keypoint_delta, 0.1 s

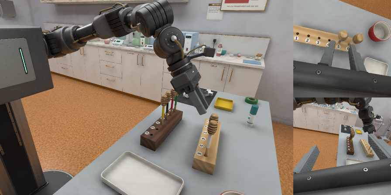R -266 66 243, 52 12 85, 80 -40 -44, 110. L 172 227 440, 53 81 -25, -43 0 -90, 31. Camera 1265, 1 42 91, 100 -3 0

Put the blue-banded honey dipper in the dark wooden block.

R501500500 L511529496
